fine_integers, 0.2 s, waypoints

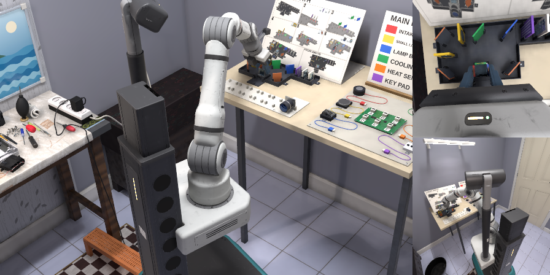R 569 356 839, 43 11 -90, 25 -97 0, 34. Base. Camera -692 -1308 1968, 41 71 -57, 84 -54 -7
56934,35612,83941,-29792,-3819,-6940,3373,0,0,0

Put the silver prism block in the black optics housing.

56882,35633,83516,-29786,-3820,-6940,2821,-1,4,-5
